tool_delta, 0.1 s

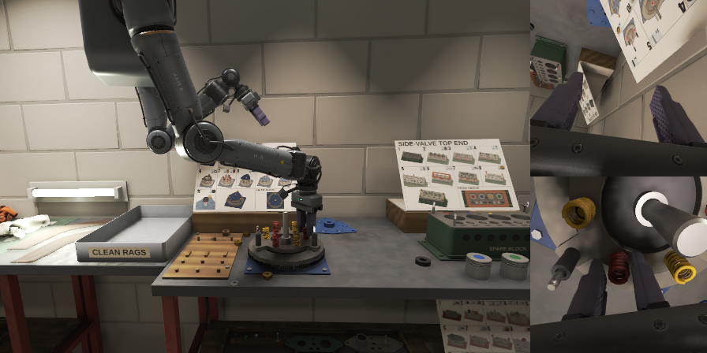R 125 338 890, -1 100 0, -60 -1 80, 31. L -4 -13 1172, 60 79 8, -14 0 99, 76. Base. Camera 419, 0 18 98, 100 2 0

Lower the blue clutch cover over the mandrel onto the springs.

R500500482500500500505 L500500500 B500500500
